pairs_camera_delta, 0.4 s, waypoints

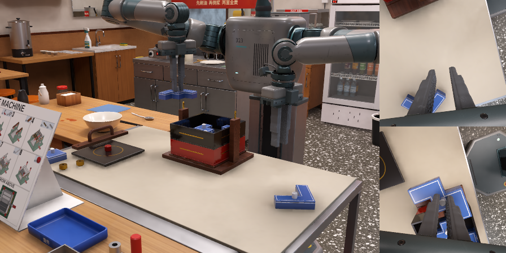R -44 -143 1468, 1 96 29, 92 -12 38, 13. L 264 42 1190, 1 96 29, 78 -19 59, 27. Base. Camera 517, -1 -96 -29

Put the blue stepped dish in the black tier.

R: position x=+70 y=+13 z=-80 rotation rx=+0.4 ry=+45.3 rz=+13.5 grip=-13 | L: position x=+10 y=+73 z=-103 rotation rx=-0.3 ry=+29.9 rz=+9.0 | base forward=-1 left=-1 turn_left=+0.0
